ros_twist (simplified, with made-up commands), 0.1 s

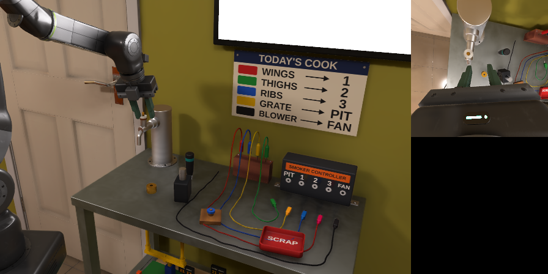R 450 -297 226, 27 -15 -95, -18 -98 11, 35. Camera -612 -515 596, 92 3 -38, 4 -100 1

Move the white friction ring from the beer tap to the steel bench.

twist: {linear: {x: 0.124, y: 0.041, z: 0.019}, angular: {x: 0.18, y: -0.42, z: -0.71}}
gripper: {position: 0.035}
